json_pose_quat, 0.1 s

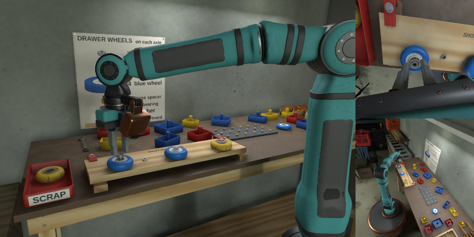R 436 415 95, 0 0 -100, 18 -98 0, 27. Base. Camera -185 670 345, 78 -58 -24, -59 -80 1
{"arm": {"position": [0.436, 0.415, 0.095], "rotation": [0.002, 0.996, 0.091, -0.001], "gripper": 0.027}, "base": [0.000, 0.000, 0.000]}

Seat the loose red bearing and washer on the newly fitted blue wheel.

{"arm": {"rotation": [-0.002, 0.996, 0.091, 0.002], "gripper": 0.013}}
